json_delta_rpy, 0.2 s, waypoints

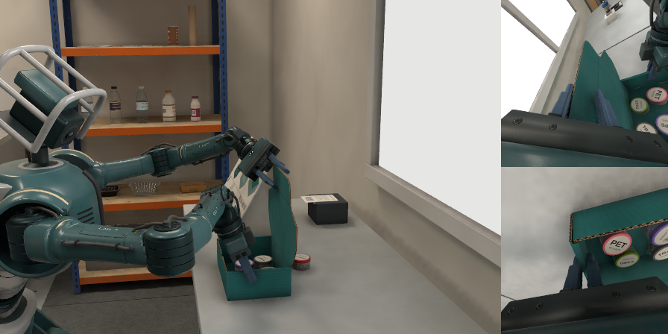R 507 -107 859, 37 0 -93, 0 100 0, 9. L 605 44 1061, 40 -85 -34, -64 1 -77, 39. Base. Camera 315 -1360 1414, 15 96 -22, 99 -16 -1

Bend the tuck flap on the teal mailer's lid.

{"right": {"position": {"x": 0.1, "y": 0.1, "z": 0.0}, "rotation": {"roll": 0.0, "pitch": 0.2, "yaw": 0.5}, "grip": 0.06}, "left": {"position": {"x": -16.4, "y": -0.3, "z": 0.4}, "rotation": {"roll": -0.3, "pitch": -9.3, "yaw": -0.1}, "grip": 0.28}, "base": {"forward": 0.0, "left": 0.1, "turn_left": 0.0}}
